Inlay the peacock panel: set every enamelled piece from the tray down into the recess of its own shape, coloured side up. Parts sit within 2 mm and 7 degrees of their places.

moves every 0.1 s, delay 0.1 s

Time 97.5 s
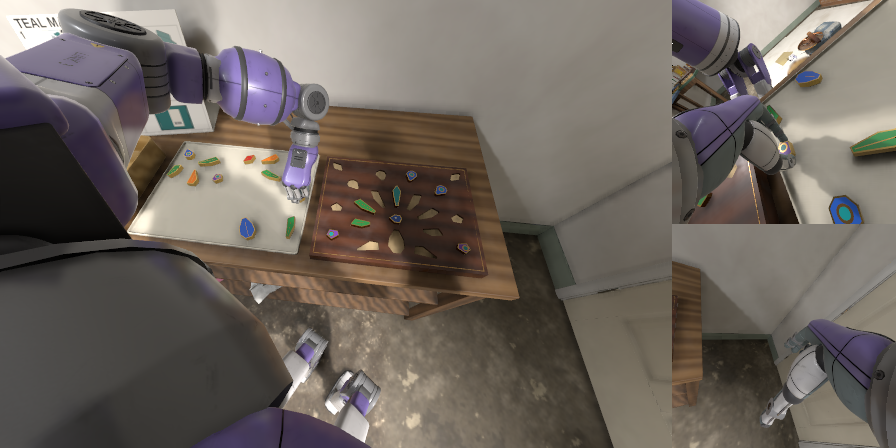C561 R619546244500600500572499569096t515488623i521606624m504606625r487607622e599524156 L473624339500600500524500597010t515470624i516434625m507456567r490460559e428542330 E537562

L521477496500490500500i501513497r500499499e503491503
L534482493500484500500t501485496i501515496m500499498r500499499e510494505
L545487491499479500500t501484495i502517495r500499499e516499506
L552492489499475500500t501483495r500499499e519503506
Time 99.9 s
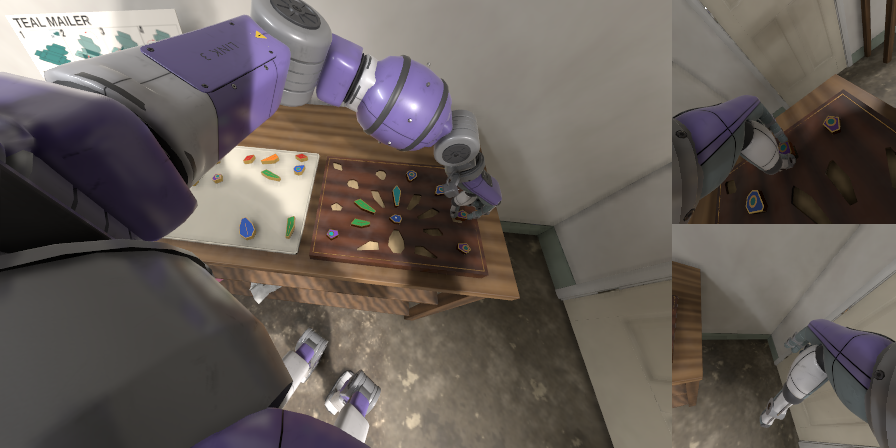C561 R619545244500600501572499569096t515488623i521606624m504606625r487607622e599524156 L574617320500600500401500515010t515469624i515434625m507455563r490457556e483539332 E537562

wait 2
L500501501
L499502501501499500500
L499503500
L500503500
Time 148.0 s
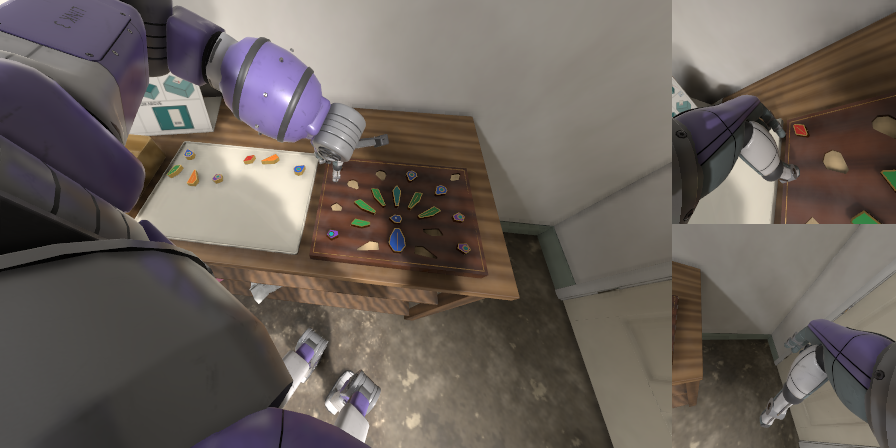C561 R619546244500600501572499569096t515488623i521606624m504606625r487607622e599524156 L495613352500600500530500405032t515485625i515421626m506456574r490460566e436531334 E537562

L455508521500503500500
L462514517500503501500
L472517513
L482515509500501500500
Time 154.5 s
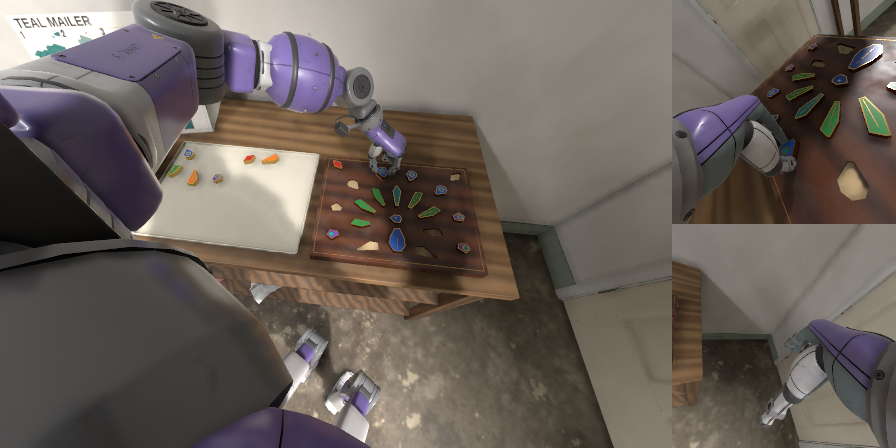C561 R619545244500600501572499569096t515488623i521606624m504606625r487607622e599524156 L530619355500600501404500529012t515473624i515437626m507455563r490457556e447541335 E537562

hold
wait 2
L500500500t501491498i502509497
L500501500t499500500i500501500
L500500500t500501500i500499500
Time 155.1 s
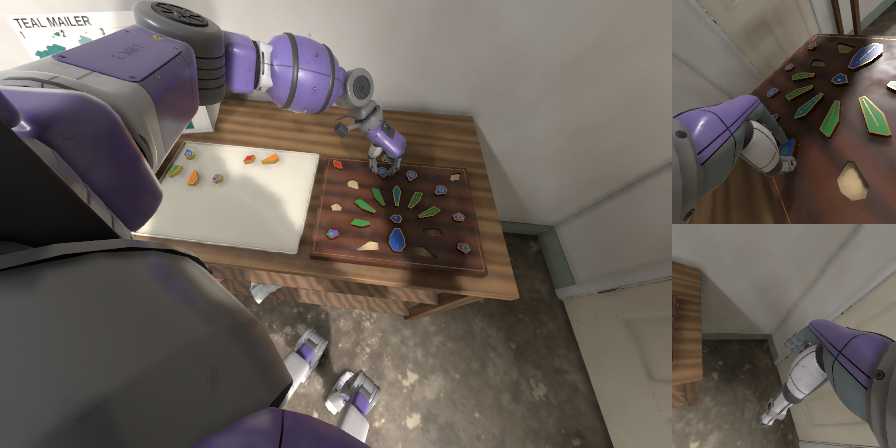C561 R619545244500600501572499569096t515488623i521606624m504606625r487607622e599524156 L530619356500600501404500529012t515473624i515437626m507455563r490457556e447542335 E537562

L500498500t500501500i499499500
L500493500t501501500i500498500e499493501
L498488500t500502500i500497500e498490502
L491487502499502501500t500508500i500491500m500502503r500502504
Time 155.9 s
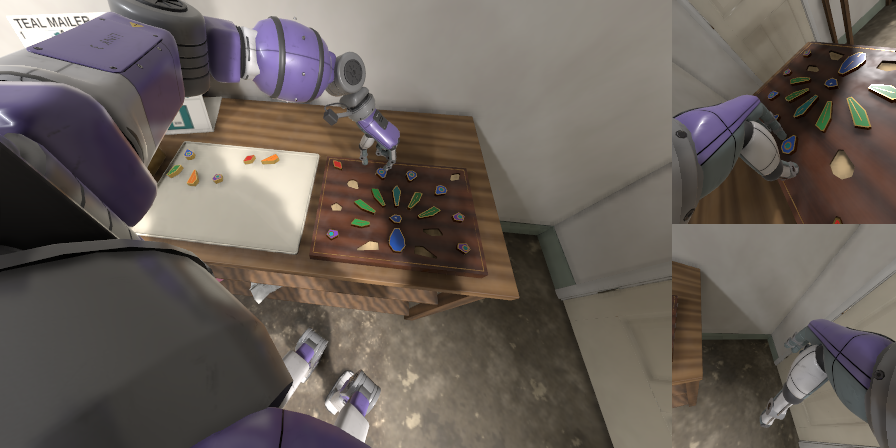C561 R619546244500600501572499569096t515488623i521606624m504606625r487607622e599524156 L522614357500600500406500534028t515483624i515425626m507456568r490458560e441538334 E537562

L443498513500512500500m500501504r500501504e472497492
L439500514499512500500e475496492
L442499514499511500500
L440500514500512501500
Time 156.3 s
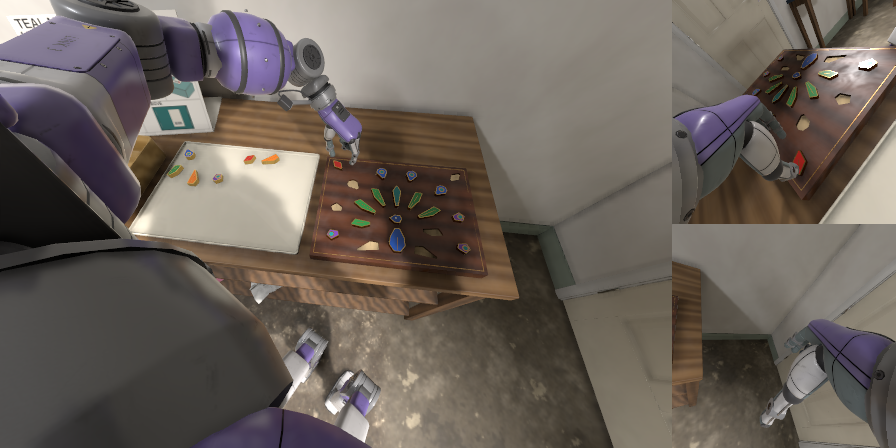C561 R619546244500600501572499569096t515488623i521606624m504606625r487607622e599524156 L499613362501600500413500549028t514483624i515424626m507457574r490460566e430538331 E537562

L441500514500512501500
L442501514500512501500
L441501515500512501500
L448506513500511501500e502502501
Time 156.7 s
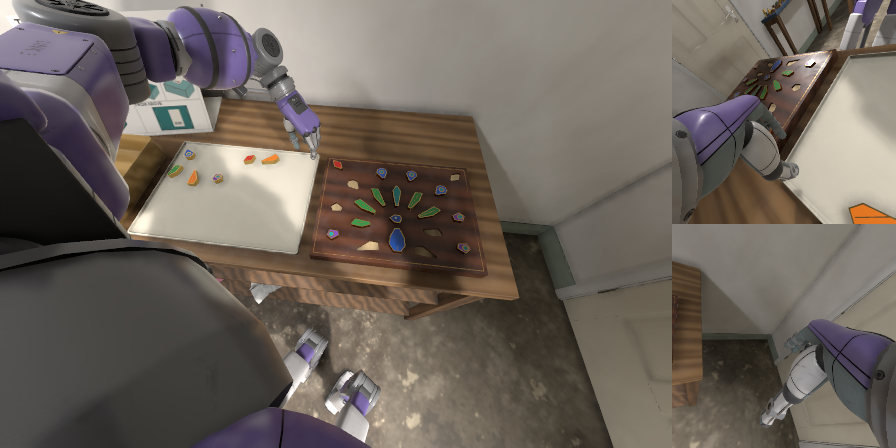C561 R619546244500600501572499569096t515488623i521606624m504606625r487607622e599524156 L473613368500600500423500564028t514483624i515424626m507457574r490460566e423538328 E537562

L455512511500509501500e507505503
L468516508500507501500e511509503
L477518505500505501500
L488513503
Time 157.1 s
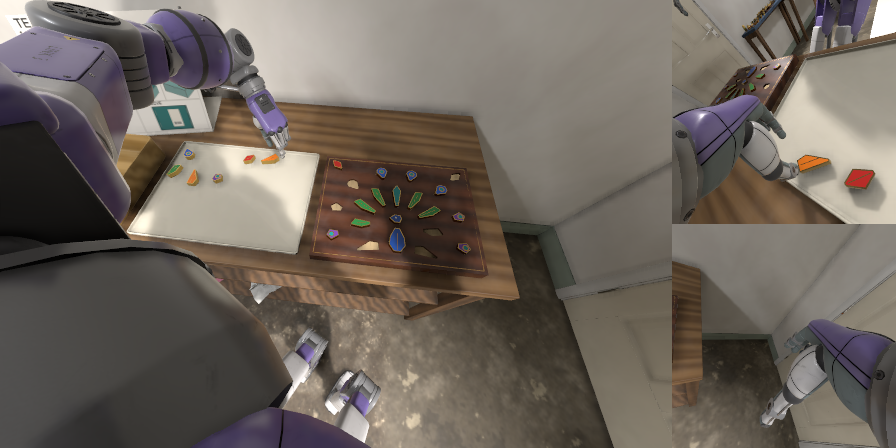C561 R619545244500600501572499569096t515488623i521606624m504606625r487607622e599524156 L455616372500600500431500573028t514483624i515424626m507457574r490460566e425540328 E537562

L495507502500501500500
L499503501
hold
hold
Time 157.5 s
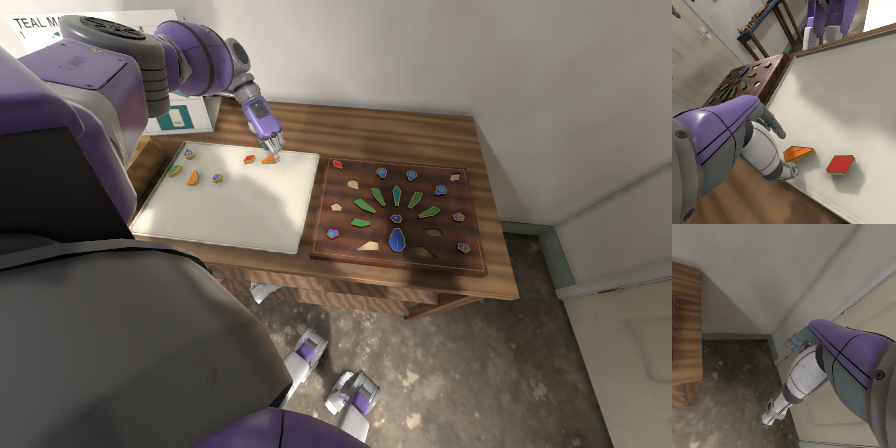C561 R619545244500600501572499569096t515488623i521606624m504606625r487607622e599524156 L450621373501600500434500575028t514483624i515424626m507457574r490460566e428543329 E537562

hold
L500501500t501495500i500506500
L500503500
L500505500t500495500i500507500
L500506500t500495500i500507500
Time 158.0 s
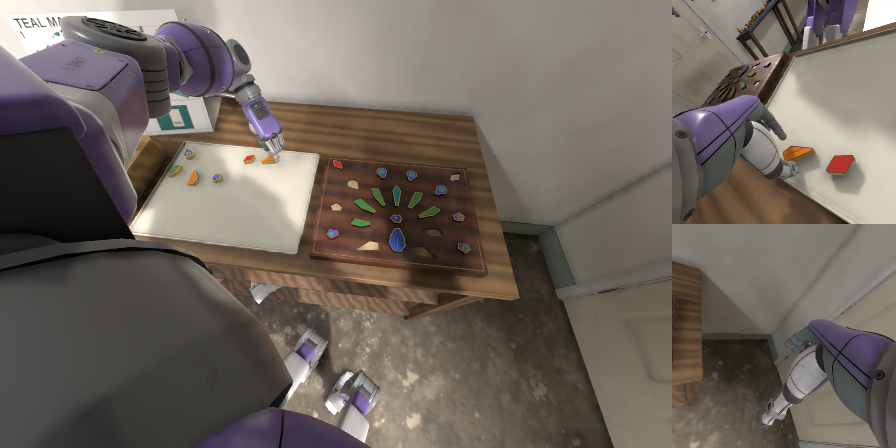C561 R619545244500600501572499569096t515488623i521606624m504606625r487607622e599524156 L450621373500600500434500575022t515480624i515428626m507457574r490460566e428543329 E537562

L500506500t500496500i500507500
L500506500t500496500i500507500
L500506500t500495500i501507500
L500505500t500495500
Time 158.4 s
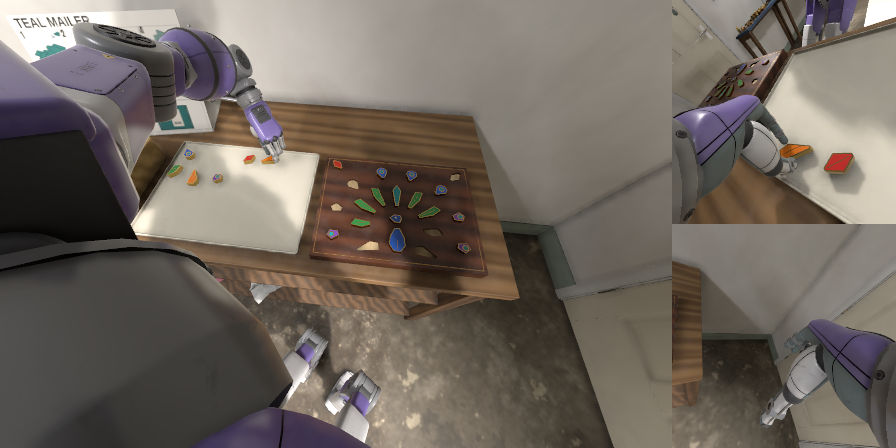C561 R619545244500600501572499569096t515488623i521606624m504606625r487607622e599524156 L450624373500600500434500575013t515475625i515436626m507457574r490460566e429545329 E537562

Lt500495500i500501499
Lt500495499i501508498
L499501500t501489497i502515495m500500497r500500498
Lt502483494i504522492r500500497
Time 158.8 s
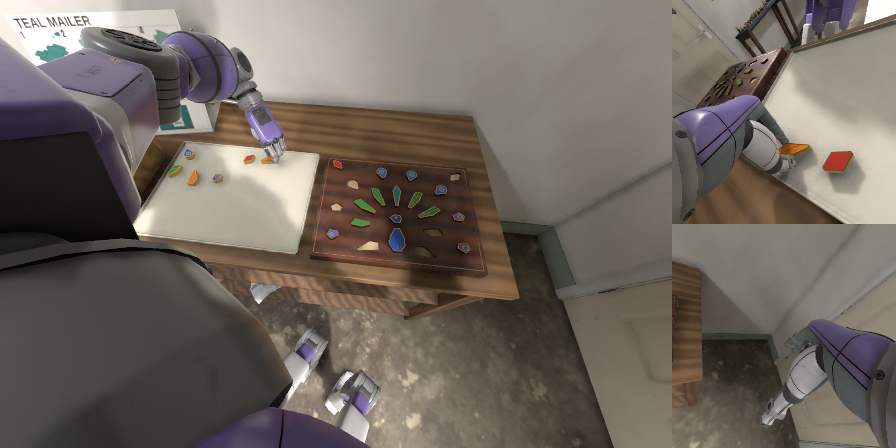C561 R619545244500600501572499569096t515488623i521606624m504606625r487607622e599524156 L450625373500600500434500575009t515472625i516438626m507457574r490460566e430546330 E537562

Lt502483494i503521492m500500497
Lm500500497r500500497
Lt502482495i502519493m500500497r500500497
Lm500500497
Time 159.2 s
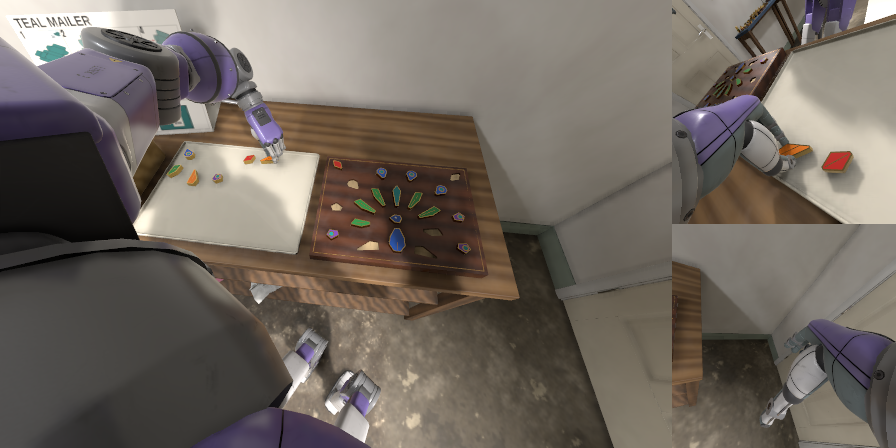C561 R619545244500600501572499569096t515488623i521606624m504606625r487607622e599524156 L450625373500600500434500575008t515472624i515440626m507457569r490460562e430546329 E537562

Lm500500497r500499497
L500497500
L500489500m500500497r500499497
L503481499500498500500
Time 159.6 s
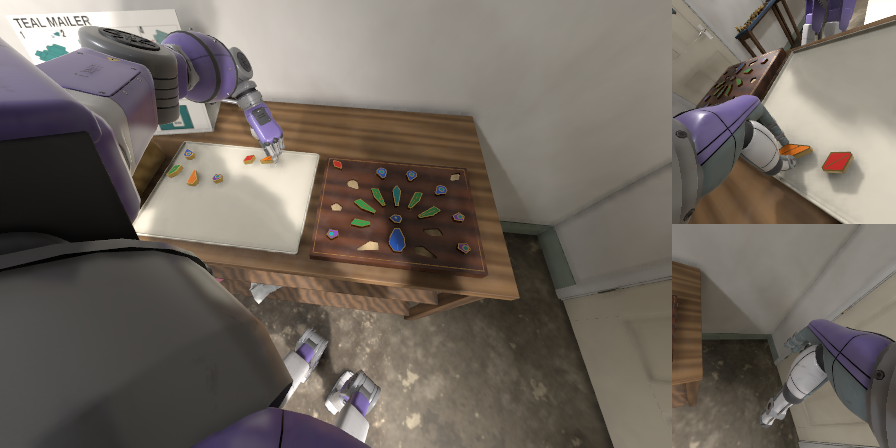C561 R619545244500600500572499569096t515488623i521606624m504606625r487607622e599524156 L450624373500600500434500575009t515472624i516440626m507456566r490459558e430546329 E537562

L511476495500494500500
L522477490500488500500i503518493m500499498r500499499
L534481484500481500500
L544487479500474500500e472483486
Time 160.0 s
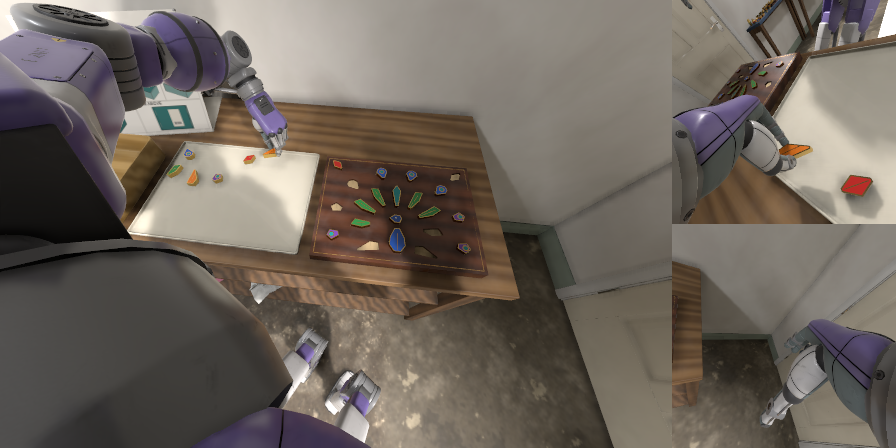C561 R619545244500600501572499569096t515488623i521606624m504606625r487607622e599524156 L456615370499600500425499566009t515472624i516440626m507456563r490458556e421539327 E537562

L550492474500470500500
L554496470500467499500
L554499468500466499500
L549499469500469499500
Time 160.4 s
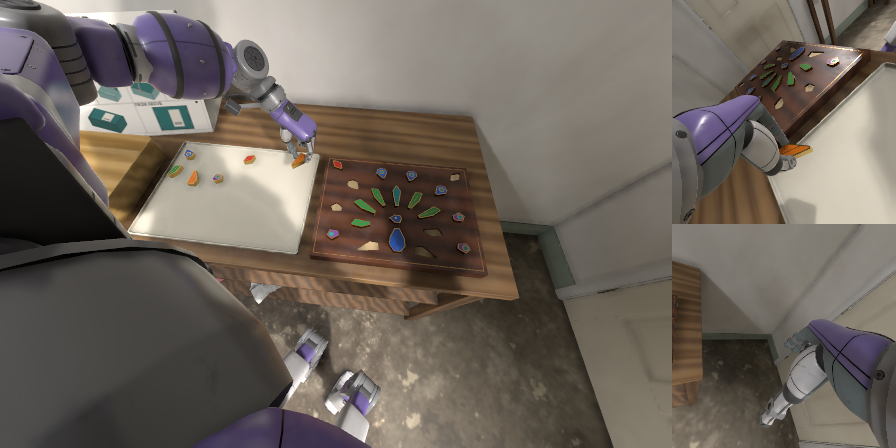C561 R619546244500600500572500569096t515488623i521606624m504606625r487607622e599524156 L478613359498600501404498527009t515472624i516440626m507455563r490457556e411534321 E537562

L541499473500474499500
L535500477500478499500
L532500479500480499500
L531500477500480499500
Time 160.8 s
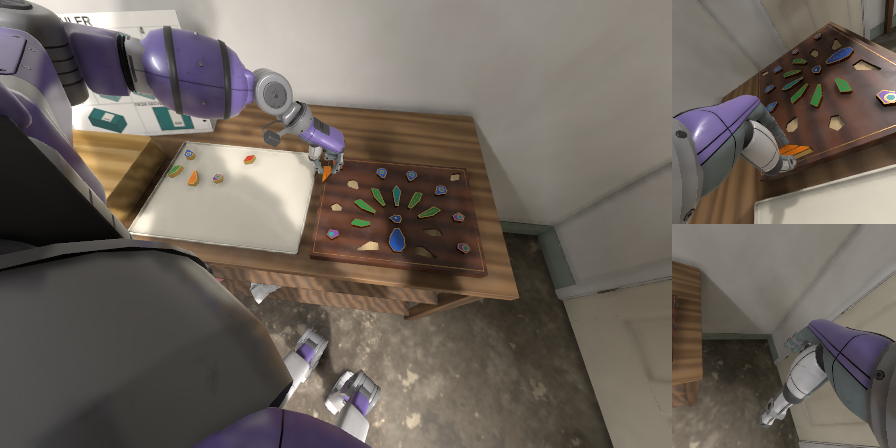C561 R619546244500600500572499569096t515488623i521606624m504606625r487607622e599524156 L495612349499600500400499491009t515472624i516440626m507455563r490457556e410534320 E537562

L529500477500480499500
L529500477500480499500
L532500476500478500500e524513513
L538501470500473500500e537520517
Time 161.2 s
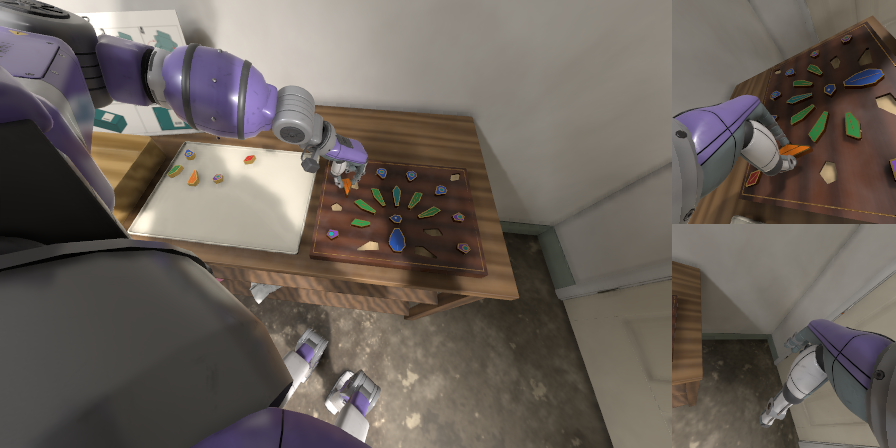C561 R619546244500600500572499569096t515488623i521606624m504606625r487607622e599524156 L507613339499600500407499463009t515472624i516440626m507455563r490457556e414536323 E537562

L543500465501470500500e551527519
L546498460501467499500e567533517
L546499458501466499500e580537510
L545500456500465499500e589539500
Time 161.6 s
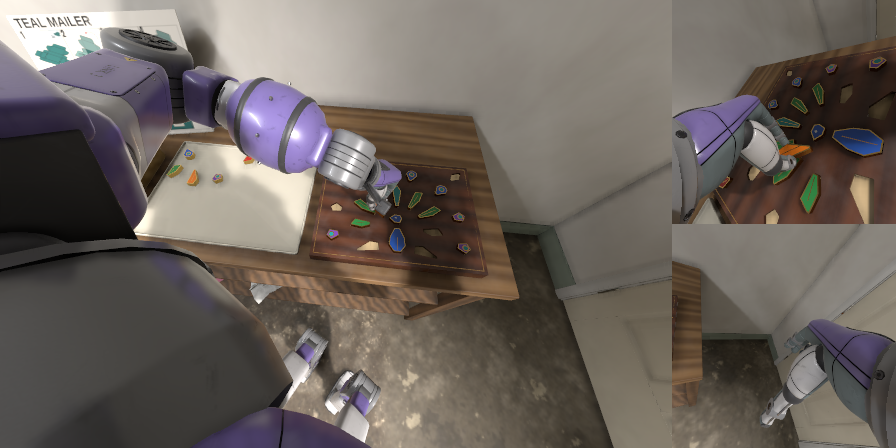C561 R619545244500600500572499569096t515488623i521606624m504606625r487607622e599524156 L526612324500600500432500427009t515472624i516440626m507455563r490457556e435547331 E537562

L543502455500466500500e591538487
L537504459500471501500e580534477
L530507465500476501500e563527473
L520510475500482501500
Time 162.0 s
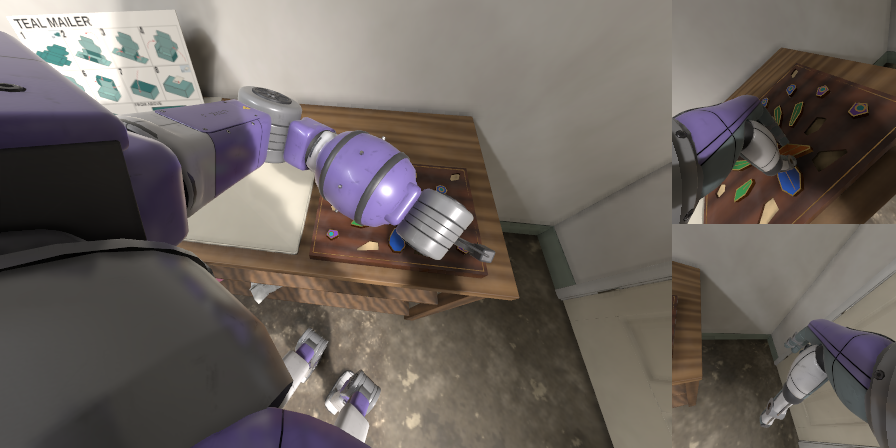C561 R619546244500600500572500569096t515488623i521606624m504606625r487607622e599524156 L543613306500600500471500404009t515472624i516440626m507455563r490457556e471562327 E537562

L513509483501488500500
L507507491501494500500
L503505497500498500500
L501503500
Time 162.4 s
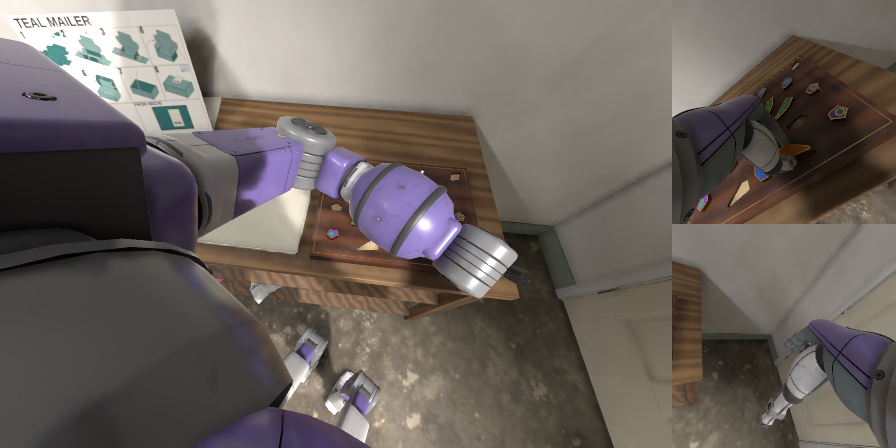C561 R619545244500600500572499569096t515488623i521606624m504606625r487607622e599524156 L548617300500600501487500401009t515472624i516440626m507455563r490457556e484569319 E537562

hold
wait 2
L500500500
L500501500
L500502501
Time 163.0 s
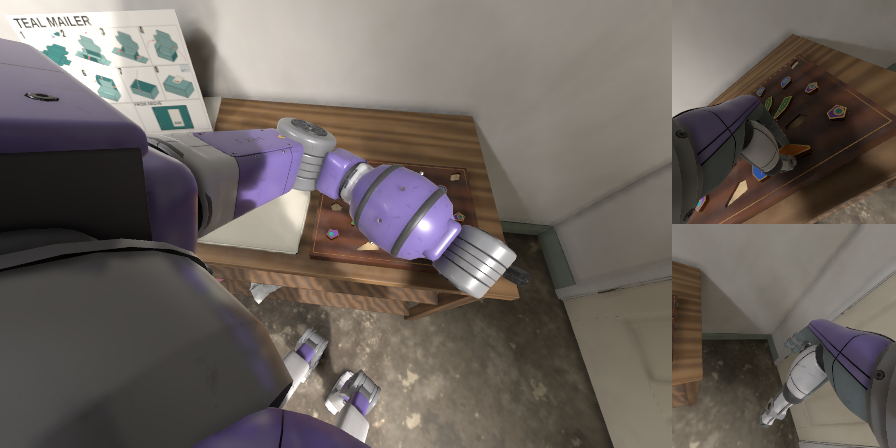C561 R619545244500600501572499569096t515488623i521606624m504606625r487607622e599524156 L548618300500600500487500401009t515472624i516440626m507455563r490457556e484569319 E537562

L500503501
L500504500
L499504500
hold
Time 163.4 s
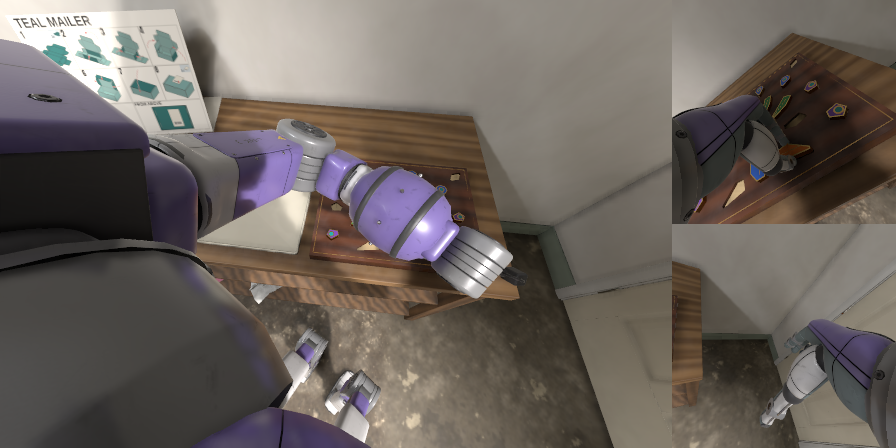C561 R619545244500600500572499569096t515488623i521606624m504606625r487607622e599524156 L548619300500600500486500401009t515472624i516440626m507455563r490457556e484570318 E537562

L500501500
hold
hold
Lt503483495i503516495
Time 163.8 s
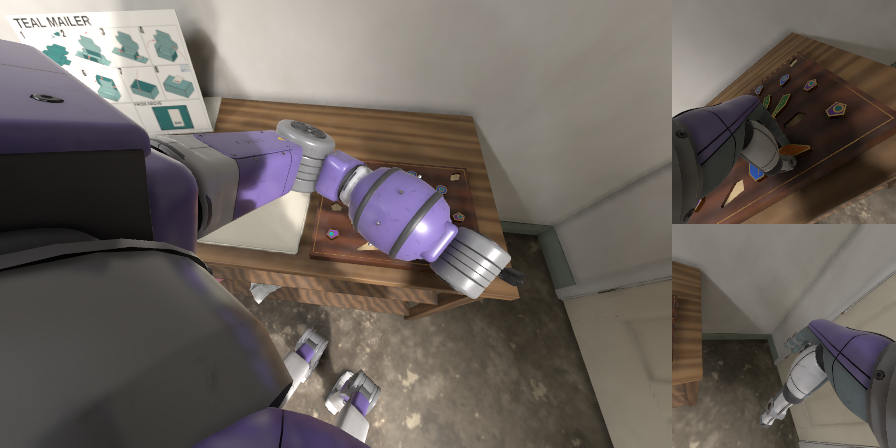C561 R619545244500600501572499569096t515488623i521606624m504606625r487607622e599524156 L548620300500600500487500401009t515472624i516440626m507455563r490457556e484570318 E537562

L500501500t501492498i501507498
L500500500t500501500i500499500
L500499500
L500494500500499500500t500501500i500498500
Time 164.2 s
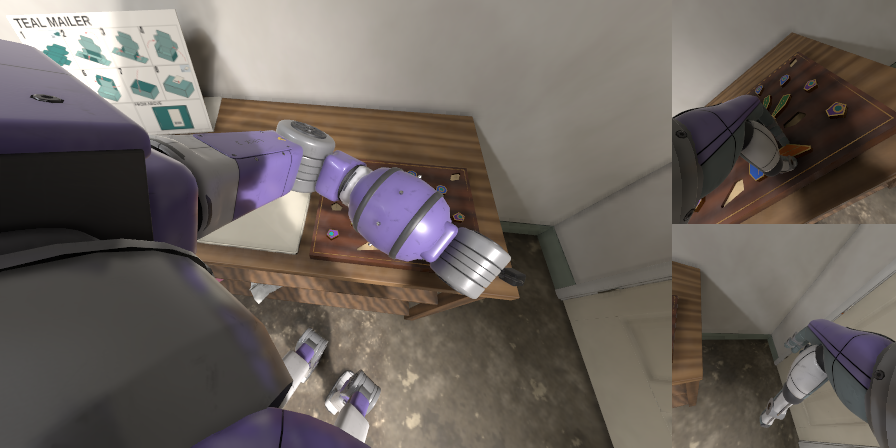C561 R619545244500600501572499569096t515488623i521606624m504606625r487607622e599524156 L548619300500600500486500401011t515474625i516439626m507455563r490457556e484570318 E537562

L499488501t500502500i500498500
L493487504500498500500t500504500i500495500m500500502r500501501e496493506
L484490509500496500500t500502500i500494500m500503504r500501505e491488512
L473493516500493500500t500499500m499501507r500502506e483483518
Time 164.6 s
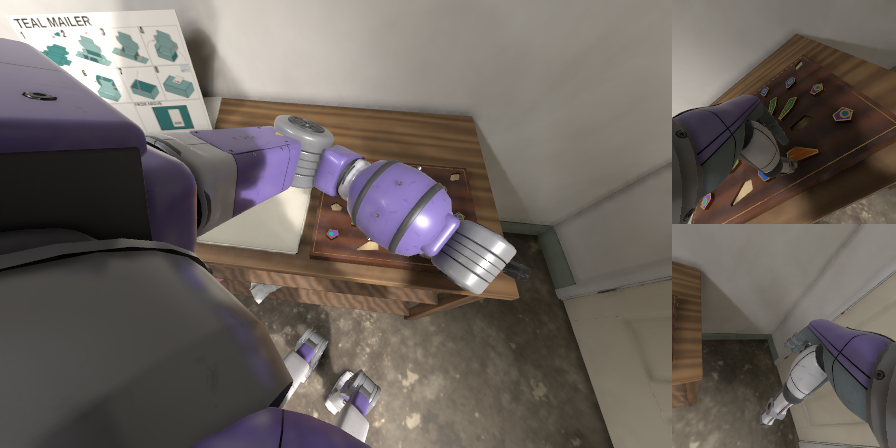C561 R619546244500600501572499569096t515488623i521606624m504606625r487607622e599524156 L546615301500600500489500401016t515476625i516435626m507456564r490458557e483569320 E537562

L462495521500490500500i499498500m499500506r500502506e473481521
L455496525500488500500m500500503r500501505e464481520
L450498527500488501500m500500502e460476520
L448499527500487501500m500500502e459471519
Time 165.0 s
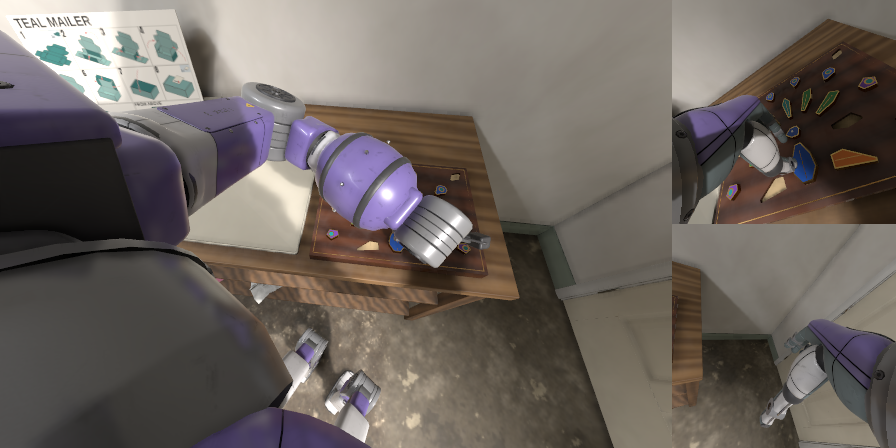C561 R619545244500600501572499569096t515488623i521606624m504606625r487607622e599524156 L530613310500600500504500400015t515475625i515432626m506457570r490460565e472561327 E537562

L447499527500486501500m500500502r500500501e453476514
L447500526499486500500m500500502e448484506
L447500526500487500500m500500502e445487500
L446500525500487501500m500499502e444486496
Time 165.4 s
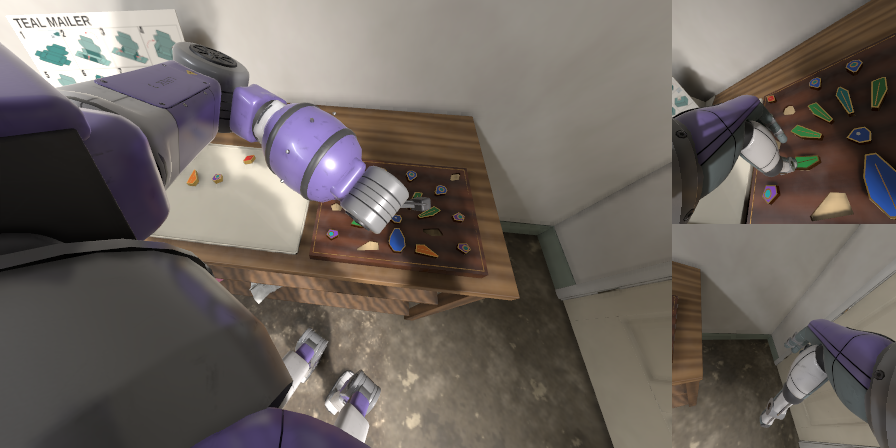C561 R619545244500600501572500569096t515488623i521606624m504606625r487607622e599524156 L507613321501600500523500403015t515475625i515432626m506457572r490460566e452551333 E537562

L446500524500487501500e445485491
L447500523500487501500e446484487
L447500523500487500500e448482483
L446500522500487500500e451481479
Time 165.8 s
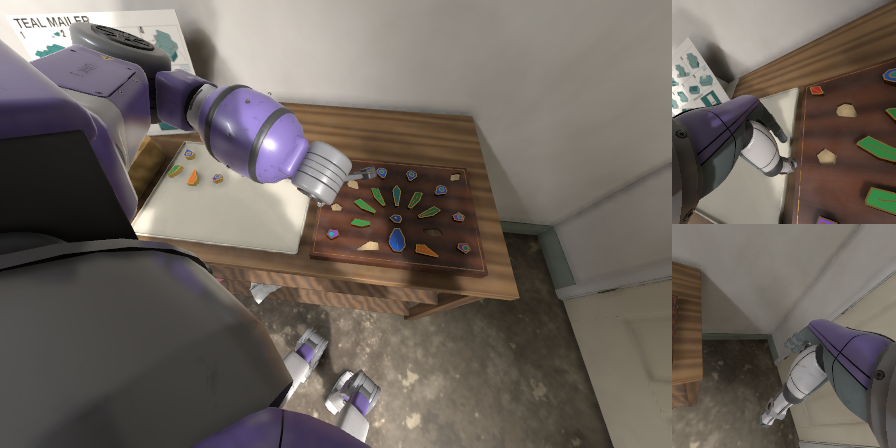C561 R619545244500600501572499569096t515488623i521606624m504606625r487607622e599524156 L484613331500600500542500409015t515475625i515432626m507457574r490460566e428545329 E537562

L446500521500487500500
L444499521500486501500
L444500521501486501500
L446500520501487500500
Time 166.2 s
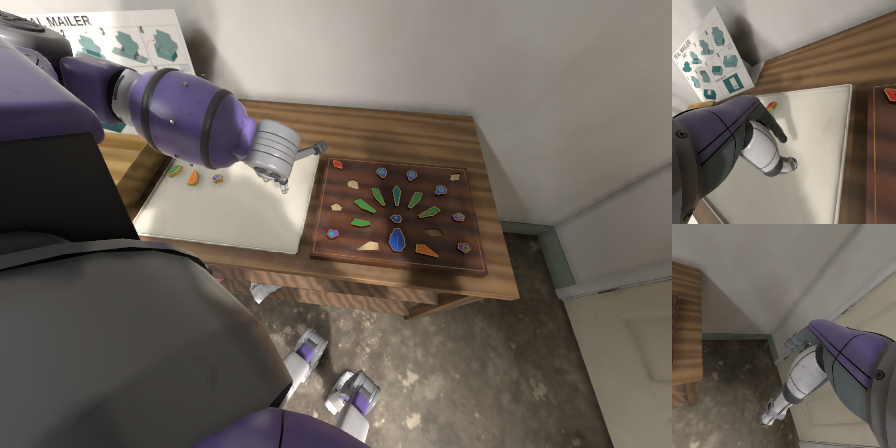C561 R619545244500600501572499569096t515488623i521606624m504606625r487607622e599524156 L460613340500600500559500419015t515475625i515432626m507457574r490460566e408536318 E537562

L444500519500487500500
L444499518500487500500
L443499518500486500500
L444500518500487500500
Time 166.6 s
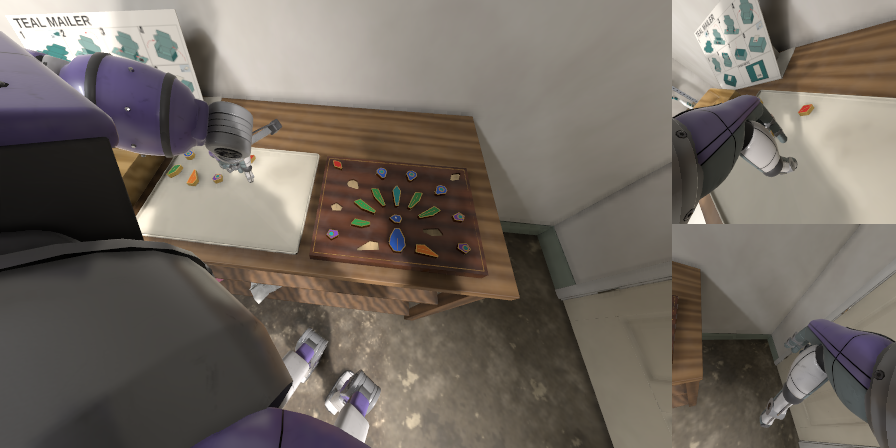C561 R619545244500600501572499569096t515488623i521606624m504606625r487607622e599524156 L436613347500600500574500432015t515475625i515432626m507457574r490460566e395528306 E537562

L445500516500487501500
L443500515501487501500e489491482
L443499515501487500500e492494485
L443499515500487500500e493497487
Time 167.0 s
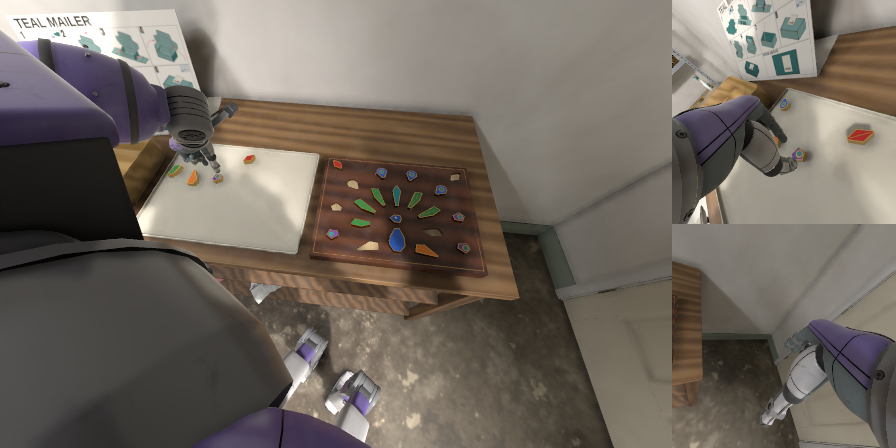C561 R619546244500600501572499569096t515488623i521606624m504606625r487607622e599524156 L412613354500600500585500448015t515475625i515432626m507457574r490460566e389523297 E537562

L444501513500487500500e496498492
L451506511501488500500
L458511509500490501500
L468515507500493501500
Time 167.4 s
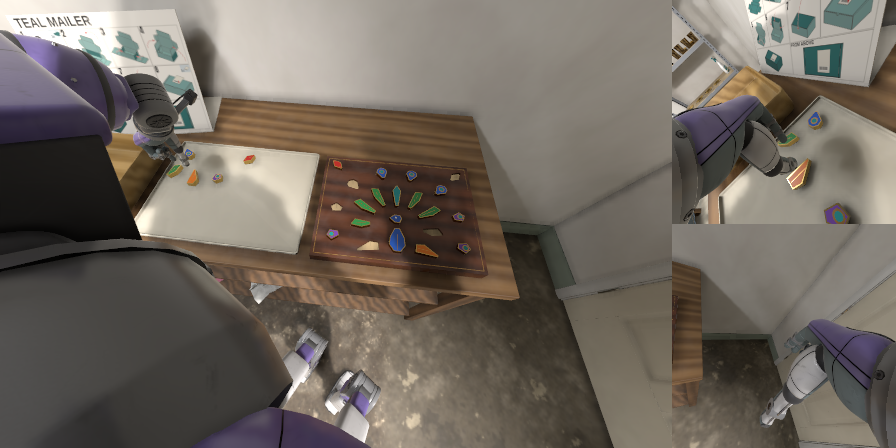C561 R619545244500600501572499569096t515488623i521606624m504606625r487607622e599524156 L389614359500600500593500465015t515475625i515432626m507457574r490460566e388522294 E537562

L478516505500495501500
L488513503
L495507501501499500500
L499503500
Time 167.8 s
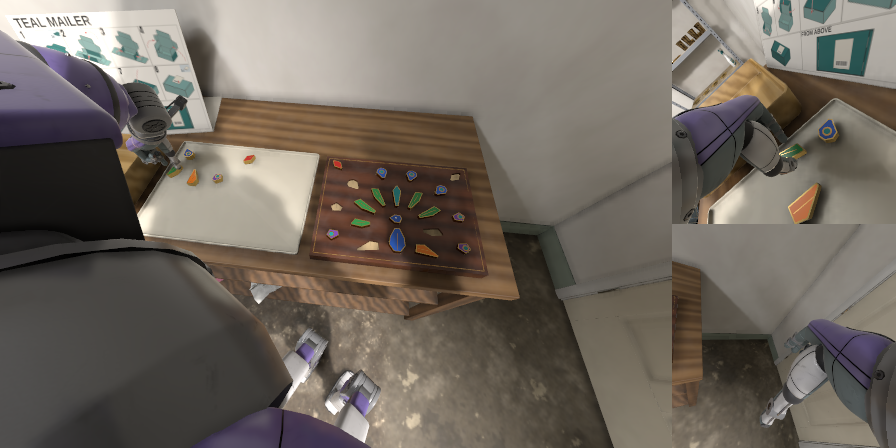C561 R619545244500600501572499569096t515488623i521606624m504606625r487607622e599524156 L381620361500600500595500470015t515475625i515432626m507457574r490460566e389524297 E537562

hold
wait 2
L500501500
L500503499
L500505499
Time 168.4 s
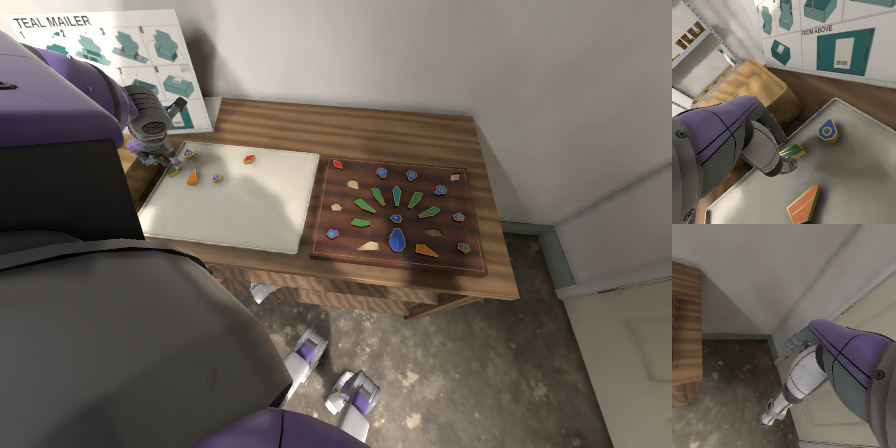C561 R619545244500600501572499569096t515488623i521606624m504606625r487607622e599524156 L380621361500600500595500470015t515475625i515432626m507457574r490460566e390524298 E537562

L500506500
L500506500
L500504500
L501502499
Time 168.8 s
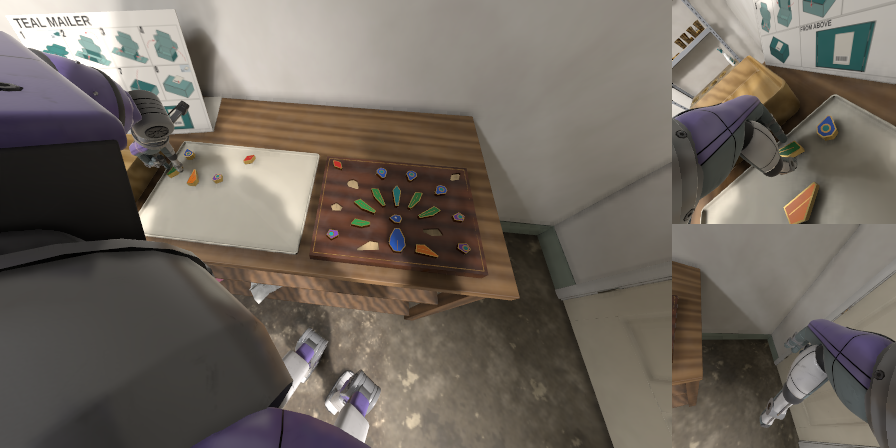C561 R619545244500600501572499569096t515488623i521606624m504606625r487607622e599524156 L380623361500600500596500470015t515475625i515432626m507457574r490460566e390525299 E537562

L501502499
L501504500
L500505501
hold
